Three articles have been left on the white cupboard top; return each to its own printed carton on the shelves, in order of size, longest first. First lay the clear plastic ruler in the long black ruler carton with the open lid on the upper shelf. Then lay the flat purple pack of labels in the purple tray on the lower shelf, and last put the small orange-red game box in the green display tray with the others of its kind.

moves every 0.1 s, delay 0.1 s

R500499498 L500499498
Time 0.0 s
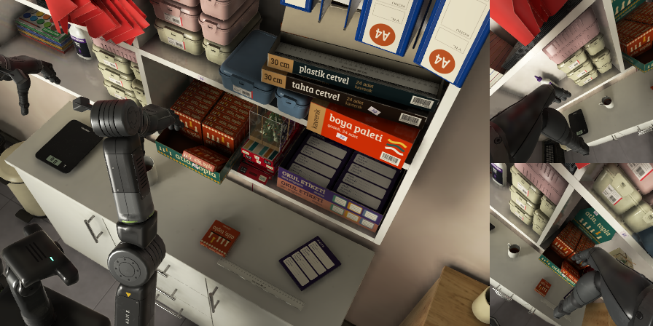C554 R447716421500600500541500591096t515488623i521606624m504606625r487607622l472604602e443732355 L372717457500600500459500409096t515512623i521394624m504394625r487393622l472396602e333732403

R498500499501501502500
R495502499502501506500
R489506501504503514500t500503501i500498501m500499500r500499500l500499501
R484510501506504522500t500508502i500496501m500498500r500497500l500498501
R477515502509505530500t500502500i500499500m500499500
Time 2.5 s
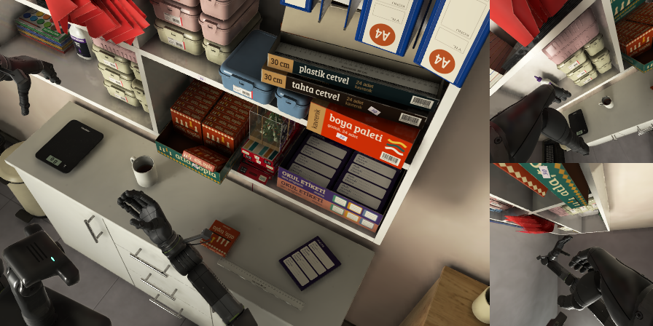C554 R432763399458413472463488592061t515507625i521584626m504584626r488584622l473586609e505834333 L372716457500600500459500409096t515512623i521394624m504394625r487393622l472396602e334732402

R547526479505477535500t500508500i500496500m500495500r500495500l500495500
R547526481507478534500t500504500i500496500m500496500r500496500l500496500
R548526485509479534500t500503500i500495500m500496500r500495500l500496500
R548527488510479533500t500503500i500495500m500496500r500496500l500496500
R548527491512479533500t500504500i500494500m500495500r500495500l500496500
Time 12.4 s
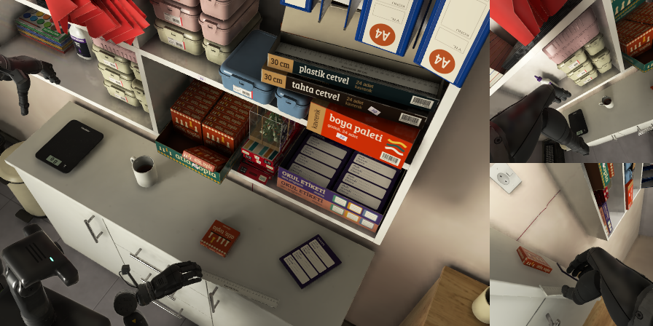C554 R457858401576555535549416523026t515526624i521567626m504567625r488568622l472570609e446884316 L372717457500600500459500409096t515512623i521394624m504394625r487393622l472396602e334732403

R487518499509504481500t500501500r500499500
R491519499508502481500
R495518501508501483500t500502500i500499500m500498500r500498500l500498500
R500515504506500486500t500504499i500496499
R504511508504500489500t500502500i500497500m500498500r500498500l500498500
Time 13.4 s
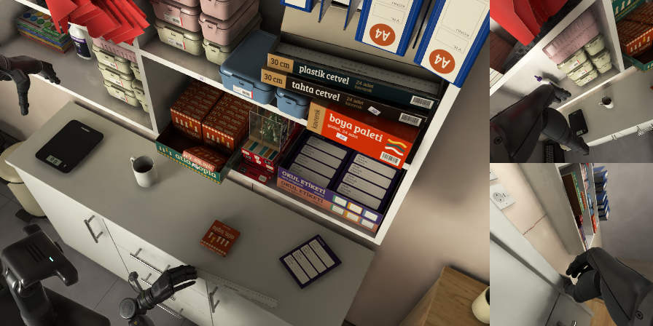C554 R456867405591517538516402507015t515532623i521561625m504564625r488563622l472565609e450883317 L372717457500600500459500409096t515512623i521394624m504394625r487393622l472396602e333732403

Rt500502500i500499500m500499500
Rt501507498i500497499m500498499
Rt502516495i500491497m500495498r500494500l500494500
Rt503523491i500487496m500493498
Rt502519492m500494498
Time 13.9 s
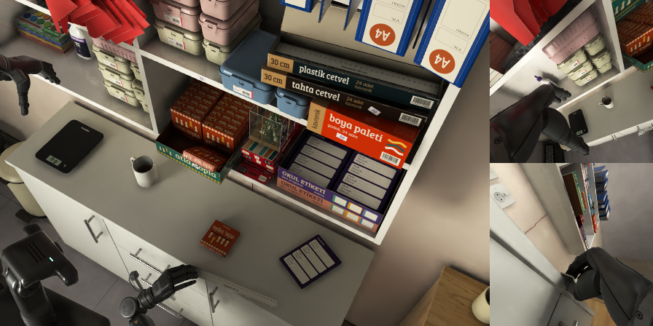C554 R456868406591518538516402507000t516543621i521556623m504560624r488559622l472561609e450883318 L372717457500600500459500409096t515512623i521394624m504394625r487393622l472396602e333732403

Rt501508497i499493498m500496499r500497500l501497500
R501497499500500499500r500497500
R500495499499500498500t501508497m500495499l500498500
R500490498498500496500t502510496i500492497l500498500
R499485497496500494500
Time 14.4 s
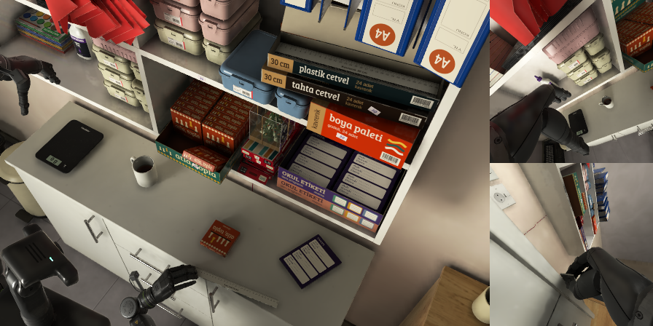C554 R456866406591516538514401508000t515543621i521555624m504558624r488555622l472557609e450883317 L372717457500600500459500409096t515512623i521394624m504394625r487393622l472396602e333732403

R499479495495500492500t502511496r500498500
R499474495494500490500l500499500
R499473495494500489500
R499475495494500490500
R499480496495500492500t501510496i499490496m500496498
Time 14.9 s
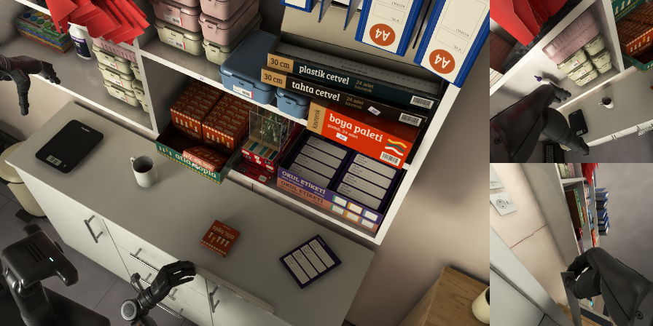C554 R456855404593506537499402517000t516544621i521557624m504557624r488553622l472556609e455882315 L372717457500600500459500409096t515512623i521394624m504394625r487393622l472396602e333732403

R500486497496499494500
R500492498
hold
hold
R500499500
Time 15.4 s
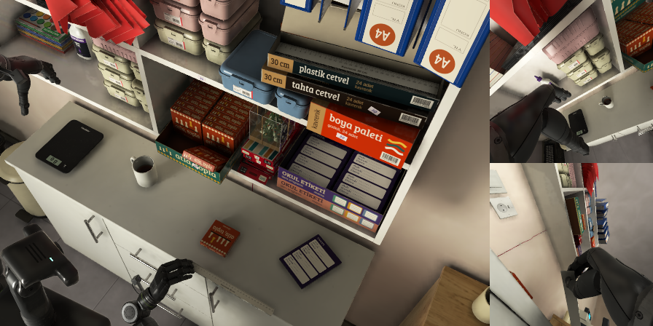C554 R456851403593502538494402521000t516544621i521557624m504557624r488553622l472556609e457881314 L372717457500600500459500409096t515512623i521394624m504394625r487393622l472396602e333732403

hold
Rt500509497i499488496
R500498499 L500500499
R500495499 Le492499502
R500493499t500511496m500497499r500499500l500499500e496495498 Le487496503
R499490499500500499500e494492497 L500499500e483494504
R499489499e493490496 Le481493504
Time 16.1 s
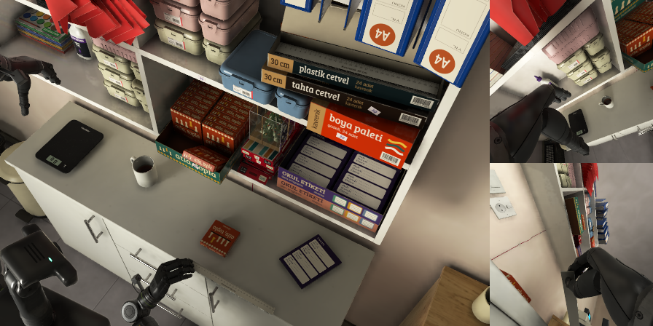C554 R456849403593502538494402521000t516544622i520557625m504557624r488553622l472555609e456880313 L372717457500600500459500409096t515512623i521394624m504394625r487393622l472396602e329731404

R500487499e494487497 Le479492504
R500485499e494485497 Le478491504
R500483499i500487495m501496499r500499500l500499500e494483497 Le477489504
R500481500e494481498 L500500499e477488503
R500479500e494479498 Le478487503
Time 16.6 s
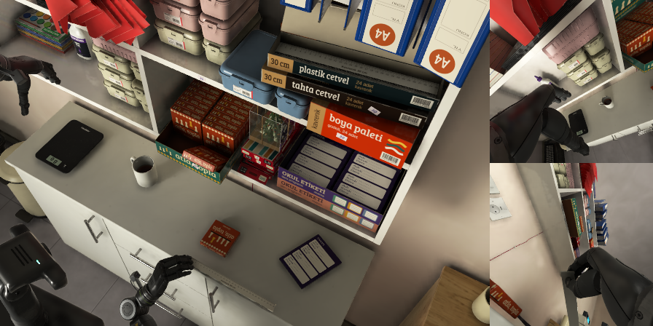C554 R456841403593501538493402521000t516543622i521556625m504556625r488552622l472554609e454872311 L372717457500600500459500409096t515512623i521394624m504394625r487393622l472396602e319726405

R500478499e495477498 Le478486503
R500477499e495476497 Le479485503
R500476499e495475497 Le480485502
R500476500e495476498 Le482485502
R500475500e495476498 Le483485501
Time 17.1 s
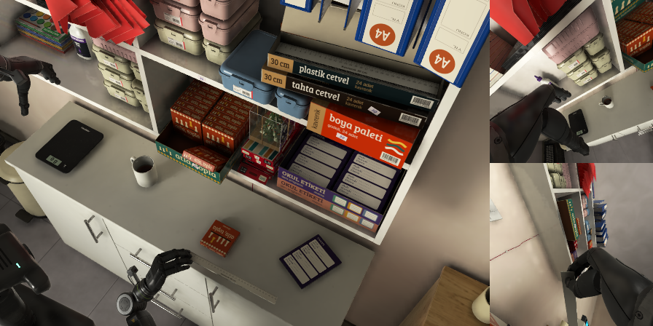C554 R456830403593501538493402521000t516543622i521556625m505556625r488552622l472554609e451861310 L372717457500600500459500409096t515512623i521394624m504394625r487393622l472396602e310719406

R501475500e495476498 Le484485501
R501474499e496476498 Le485485502
R501474499e496476499 Le486485502
R500474500e496476499 Le486485501
R500476500e496476499 Le487485501
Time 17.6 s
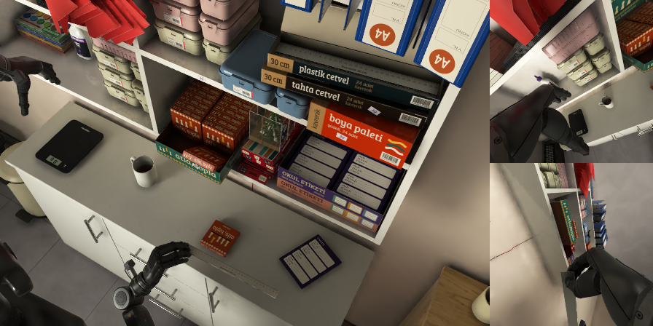C554 R456818403593501538493402521000t516543622i521556625m505556625r488552622l472554609e449849309 L372717457500600500459500409096t515512623i521394624m504394625r487393622l472396602e303712406

R501477500e496476499 Le488485501
R501477500e497476499 Le488485502
R501477500e496476499 L501498499e489484501
R501478499e497476499 Le489484501
R501480499e497476498 Le490484501
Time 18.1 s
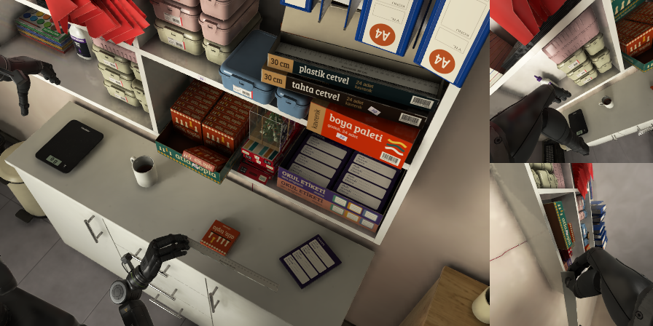C554 R456807403593501538493402521000t516543622i521556625m505556625r488552622l472554609e448838308 L372717457500600500459500409096t515512623i521394624m504394625r487393622l472396602e297704407

R500482500e497476499 Le490485502
R500484500e496480499 Le492487502
R500486500e497484499 Le494490502
R501487499e498488499 Le495492501
R501489499e498490500 Le496493501
